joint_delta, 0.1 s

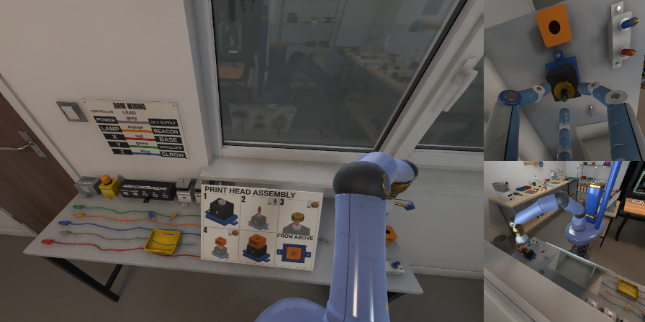R joints -13 52 -48 83 42 63 168, 576 -151 110, 1 1 -100, -85 53 0, 49, tips 0 -33 147, 28 16 146, -28 16 147. Torso joints 512. Base. Camera 20 178 765, 72 24 -65, 32 -95 0

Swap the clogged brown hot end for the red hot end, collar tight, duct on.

R502518509510516475508501t500500500i501500500m500500500 B500500500
